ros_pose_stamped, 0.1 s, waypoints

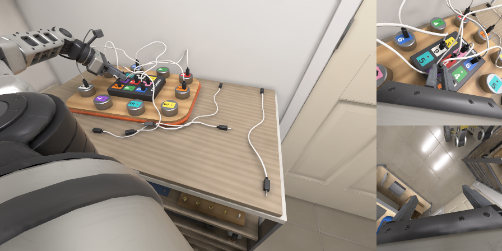R 342 -382 292, 0 0 -100, 0 100 0, 110. L 313 712 97, 68 -17 -71, -25 -97 0, 12. Base. Head 49 44. Camera 94 61 424, 48 55 -69, 75 -66 0
right_pose: {position: {x: 0.3424, y: -0.3816, z: 0.2918}, orientation: {x: 0.000, y: 1.000, z: 0.001, w: 0.000}}
right_gripper: {position: 0.1100}
left_pose: {position: {x: 0.3135, y: 0.7118, z: 0.0975}, orientation: {x: 0.919, y: -0.116, z: 0.375, w: 0.046}}
left_gripper: {position: 0.0118}
base: {forward: 0.0000, left: 0.0000, turn_left: 0.000}
head: {pan: 0.850, tilt: 0.759}

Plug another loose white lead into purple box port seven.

right_pose: {position: {x: 0.3430, y: -0.3808, z: 0.2920}, orientation: {x: 0.000, y: 1.000, z: 0.000, w: 0.000}}
left_pose: {position: {x: 0.3149, y: 0.7120, z: 0.0889}, orientation: {x: 0.919, y: -0.117, z: 0.372, w: 0.048}}
left_gripper: {position: 0.0000}
head: {pan: 0.849, tilt: 0.759}
